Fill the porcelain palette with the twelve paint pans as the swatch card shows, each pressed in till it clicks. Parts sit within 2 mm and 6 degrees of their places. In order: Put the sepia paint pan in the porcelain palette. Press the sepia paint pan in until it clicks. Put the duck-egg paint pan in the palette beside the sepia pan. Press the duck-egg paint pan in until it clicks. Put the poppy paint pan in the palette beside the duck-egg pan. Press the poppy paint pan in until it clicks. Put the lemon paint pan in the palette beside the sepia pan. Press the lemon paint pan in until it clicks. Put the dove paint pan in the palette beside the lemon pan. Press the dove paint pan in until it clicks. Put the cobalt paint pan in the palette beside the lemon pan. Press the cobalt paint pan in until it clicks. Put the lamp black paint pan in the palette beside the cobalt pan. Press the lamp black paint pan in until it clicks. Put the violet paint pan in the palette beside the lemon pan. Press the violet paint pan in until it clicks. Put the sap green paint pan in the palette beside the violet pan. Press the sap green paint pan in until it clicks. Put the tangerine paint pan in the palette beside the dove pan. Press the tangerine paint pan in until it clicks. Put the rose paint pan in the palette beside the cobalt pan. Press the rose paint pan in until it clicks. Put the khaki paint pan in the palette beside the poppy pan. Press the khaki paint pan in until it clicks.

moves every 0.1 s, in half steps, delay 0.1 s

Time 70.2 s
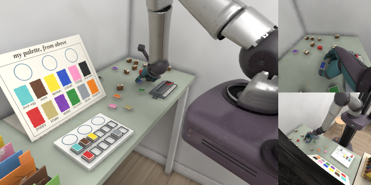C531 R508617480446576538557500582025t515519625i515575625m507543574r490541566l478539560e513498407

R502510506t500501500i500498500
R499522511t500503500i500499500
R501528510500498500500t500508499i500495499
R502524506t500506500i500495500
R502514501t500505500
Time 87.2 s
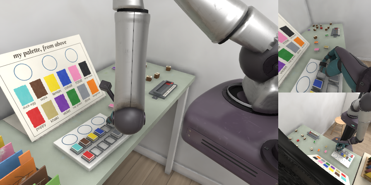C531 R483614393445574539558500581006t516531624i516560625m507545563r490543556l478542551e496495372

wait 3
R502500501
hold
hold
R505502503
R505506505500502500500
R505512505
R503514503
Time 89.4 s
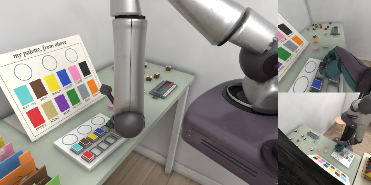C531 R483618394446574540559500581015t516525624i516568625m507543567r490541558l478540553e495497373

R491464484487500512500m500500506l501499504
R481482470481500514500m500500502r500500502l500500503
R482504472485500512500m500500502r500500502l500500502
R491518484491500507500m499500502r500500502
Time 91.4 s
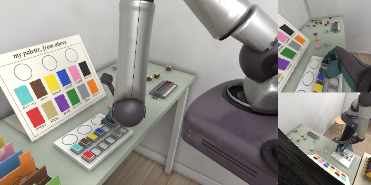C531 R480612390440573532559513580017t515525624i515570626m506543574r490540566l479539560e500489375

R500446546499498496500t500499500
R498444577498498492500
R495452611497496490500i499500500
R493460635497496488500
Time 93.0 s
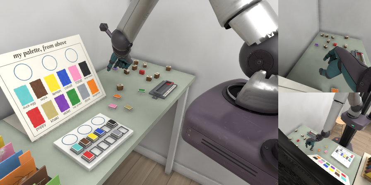C531 R475599473454585524552505585018t515523624i515571626m506543574r490540566l479539560e525483406

R496508607500494494500
R497510602500494494500
R498514598501494496500
R497518596501494496500
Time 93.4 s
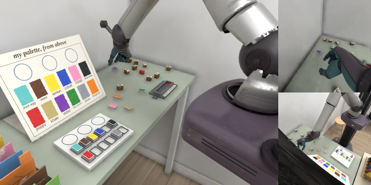C531 R474601491456587522550503587018t515523624i515571626m506543574r490540566l479539560e526492414

R497524594501494496500
R498530592501494496500
R500542583501494496500
R501552572
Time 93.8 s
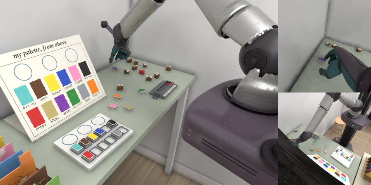C531 R473606507458588521547501588018t515523624i515571626m506543574r490540566l479539560e529504424

R502556551501496498500
R503552534
R504534515
R504518505
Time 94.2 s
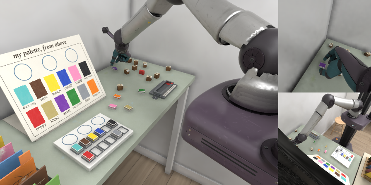C531 R473615516459589520545501589018t515523624i515571626m506543574r490540566l479539560e529515428

hold
hold
hold
hold
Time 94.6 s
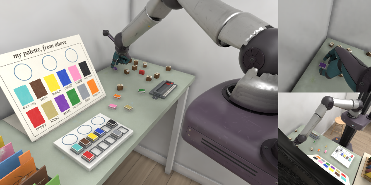C531 R473617517459589520545500589018t515523624i515571626m506543574r490540566l479539560e529516428

hold
hold
R499498498
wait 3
R504510501i500498499
R505522505t500505500i500493499m500500499
R505528505t500503500i500497500m501500500
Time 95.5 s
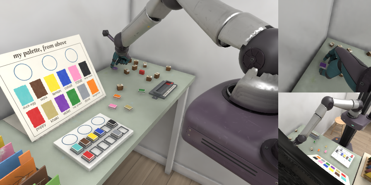C531 R473618517459589520545500589017t515523624i515569625m506543574r490540566l479539560e529516428

R503524503t500504499i500496499m500500499
R502516499t500503500i500497500m500500501
Ri500496500
Rt500502501i500498501
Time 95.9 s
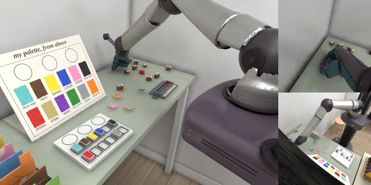C531 R473622518459589520545500590009t515529624i515564625m506543574r490540566l479539560e529520429

R502496499t500503500i500497500m500501500
R501484498t500502500i500499500
R502468493t500507498i501493498m500500499r500500499
R503448481t501513496i502487496m500500497r500500497l501500497
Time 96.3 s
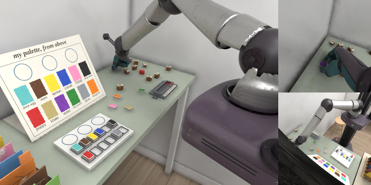C531 R473620517459589520545500589007t515530624i515563625m506544574r490540566l479539560e529519429

R503432466t502516495i503483494
R503428441500502500500t501515495m500500497r500500497
R503434420m500500497r500500497l501501497e487406452
R506446401500504500500m500500497
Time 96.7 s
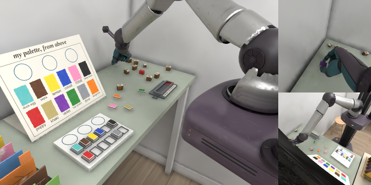C531 R474609509459589521545500589005t515532624i516561625m506544570r490540562l479539556e529505424

R507458388m500500497r500500497
R506466378499504498500m500500497r500501497l500500498
R506472370499504498500
R505478360500504500500t502515496m500500497r500501498l500500498
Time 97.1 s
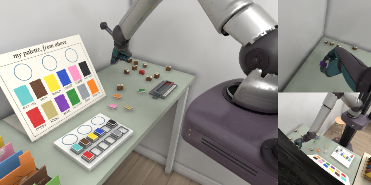C531 R474602490460589522547500588005t515532624i516561625m506544567r490541558l479540553e525490413

R507484353500504500500
R508486347500504500500
R507490345498504501500t502515495m500501498r499501499l500501499
R507492343498504501500
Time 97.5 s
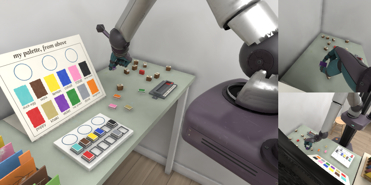C531 R475600468460589523549500587005t515532624i516561625m506544565r490541557l479540552e523483404

R507494343499504498500
R507496343499504498500r500501499l500501499
R507498343499504498500
R507502343498504501500
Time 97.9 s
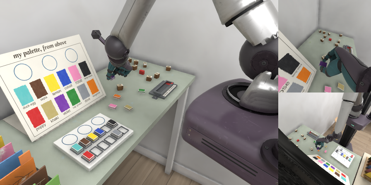C531 R476599441461589524551500586006t516532624i516561625m506545563r490542556l478541551e521476393

R507504343498504501500
R507506345500504500500
R507506345500504500500
R509510344500504500500
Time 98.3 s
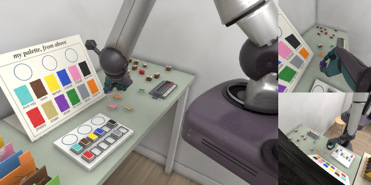C531 R477600415461589525553500585006t516532624i516561625m506545563r490542556l478541551e517474383

R509514344500506500500
R508520347
R506526349498504499500
R506536364498504499500
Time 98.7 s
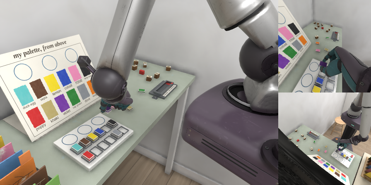C531 R478603385462589526556500583006t516532624i516561625m506545563r490542556l478541551e508478370

R507548382
R507554419500504500500
R505552451
R504538478
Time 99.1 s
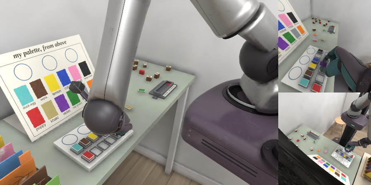C531 R479611369463589527558500582006t516532624i516561625m506545563r490542556l478541551e499487362

hold
hold
Rt503515495r500501500
hold
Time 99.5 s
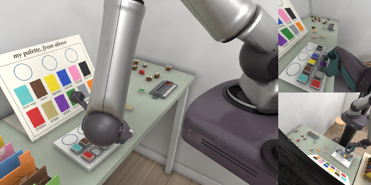C531 R479614368463589527558500581006t516532624i516561625m506545563r490543556l478541551e498489361

hold
hold
R502500501
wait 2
R501508502
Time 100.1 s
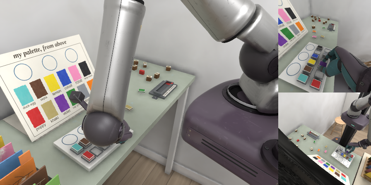C531 R479614368463589526558500581006t517532624i516561625m506545563r490543556l478541551e498489361

R501516502
R501520502
R502514499t501511496i501488496
Rt500504499i500496499
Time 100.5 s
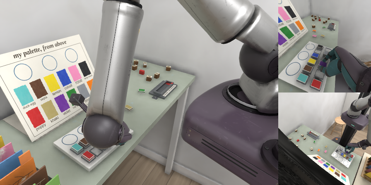C531 R479617368463589526558500582006t517532624i516561625m506545563r490543556l478541551e496491361

R504502499t500499500i500501500
Rt500497500i500503500
Rt500495500i500505500
Ri500504500
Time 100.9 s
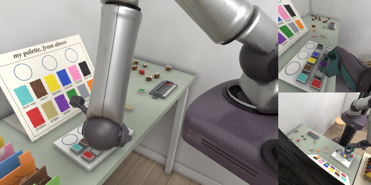C531 R479617368463589526558500581008t517530624i516563625m506545563r490543556l478541551e496492361

hold
Ri500503500
R502496501i500503500
R502478501497498503500m500499505r500498503l500500503
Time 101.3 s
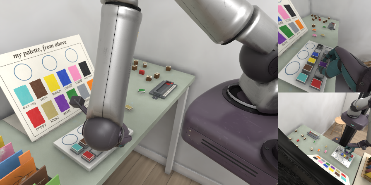C531 R479618368463589526558500582014t516526624i516567625m506545563r490543556l478541551e496492361

R502462499493498506500t499499500m500498507r500499503l500499503
R492464486484500511500i499500500m500498508r500498507l501498506
R482482472481500514500m500500506r500500504l500499503
R482504474484500511500m500500502r500500504
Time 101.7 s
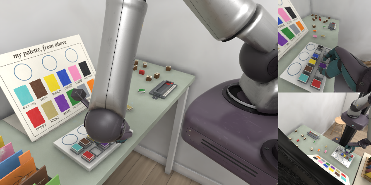C531 R478613367460589521557506582015t516525624i515569625m506542571r490541561l478540555e500486363

R491518484491500507500m500501502r500500502l500500502
R501524496m500501502r500500502
R506526498
R506532498i499502501r500499501l501500502
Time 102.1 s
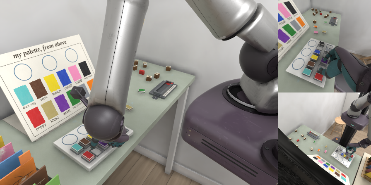C531 R476614364456588517557512581015t516525624i515567624m507543573r490541564l478540558e499487363

R503536497r500499501
R500534494i498506503
R498528492i497509503r500500501
R493502491i496512504
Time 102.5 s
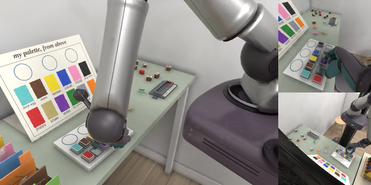C531 R478616365456588520558511581012t516525624i518561622m507544574r490540565l479540559e498489362

R492478492i496514504
R492474494i495513504
Ri496510502l500499500
R502488501i500499500
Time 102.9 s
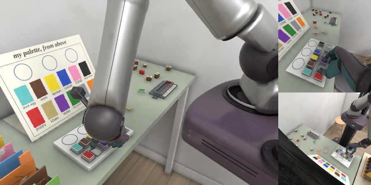C531 R476613364457588517557512581019t516525624i513575627m507544574r490541566l479540559e501485363

Ri501494498
Ri501493498
Ri501496499
R504486505500502500500t500494501i501505500
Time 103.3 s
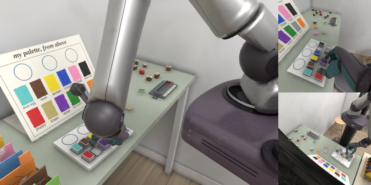C531 R476612364456588517557513581016t516525624i514570625m507544574r490541566l479539560e501485364

R507466511500504500500t499494500
R513448534502514501500i500505500
R526442563504526501500
R535448596506536500500t500499500e549458534
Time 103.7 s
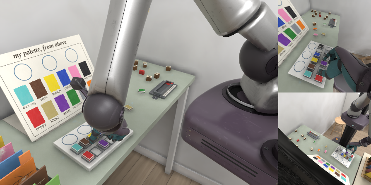C531 R477608366457588518559513580024t515520624i515575626m507544574r490541566l479539560e504481365

R543460621508542500500
R548472636508544500500
R549482642508544500500
R550490646508544498500
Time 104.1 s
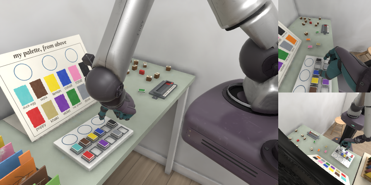C531 R484600388463587532578510562026t515518624i515575626m507544574r490541566l479539560e513474374

R550494646508544498500
R550498646508544498500
R548502644508544498500
R546506645507542496500
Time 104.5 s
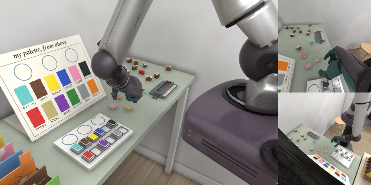C531 R492599413474586544591506540026t515518624i515575626m507544574r490541566l479539560e517475385

R546512645507542496500
R546518645507544496500
R545528643507546496500
R542544632507544496500
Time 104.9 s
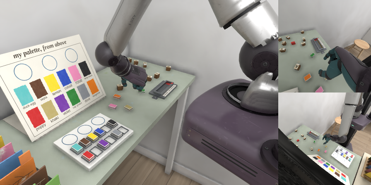C531 R500602439489585552599503516026t515518624i515575626m507544574r490541566l479539560e517482397

R538560610505538496500
R532568580503528497500
R524566549501518498500
R517550524
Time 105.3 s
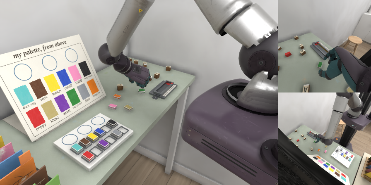C531 R506610456502583555600501496026t515518624i515575626m507544574r490541566l479539560e516492406

R510530508
hold
hold
R502500499
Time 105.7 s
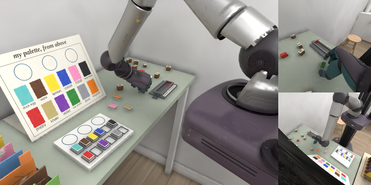C531 R508617459505583555600500492026t515518624i515575626m507544574r490541566l479539560e514499409

hold
hold
R507512502t500503500i500496500
R511522503t501508499i501491499m500500498r500500498l500501498
R511528503t500503500i500496500m499500500r500499500l500501500
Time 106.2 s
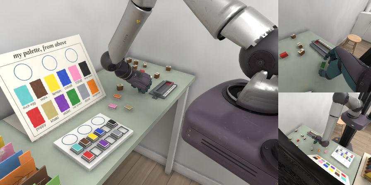C531 R509619459504583555600500492021t515521624i515571625m507544574r490541566l479539559e514500409

R506524500t501508499i501492499m500500498r500500498l500500499
R502514499t499502500i499496500m500500501r500500501l500500501
R502508499
Ri500498499
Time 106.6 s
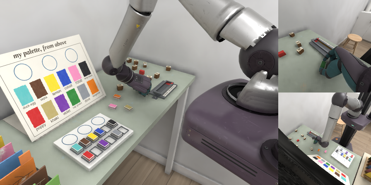C531 R509622459504583556600500492015t515525624i515567625m506544573r490540566l478539559e513502410

R502500499t500508498i501491497m500500498r500500498l501500498
R502486499500498500500t501515497i502485496m500500497r500500497
R501468496500496500500t501516496m500500497l501500497
R499446490502486501500i502485496m500500497r500500497l501500497
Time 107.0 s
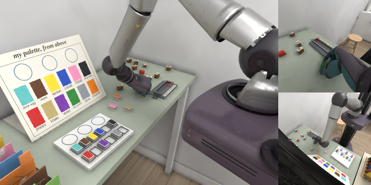C531 R509621459504583555600500493013t515526624i515566625m507544571r490540564l479539557e513502410

R497430480502474501500t501516496m500500497r500500497e514430459
R493428467500460500500i503484495m500500497l500500498e514418446
R490434455500446500500m500500497r500500497l500500498
R487448444500440500500
